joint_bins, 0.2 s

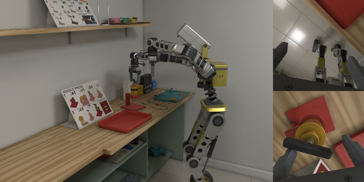R joints 97 24 -90 60 -85 96 -5, 569 -167 243, -1 0 -100, -67 75 1, 85. L joints 137 44 -115 93 -58 98 -136, 428 232 385, 0 0 -100, 0 -100 0, 110. Torso joints 432. Base. Camera 455 2168 757, 4 -97 -25, -100 -4 -1

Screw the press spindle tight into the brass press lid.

128 130 128 124 127 128 122 144 128 128 128 128 128 128 128 255 128 128 128 128
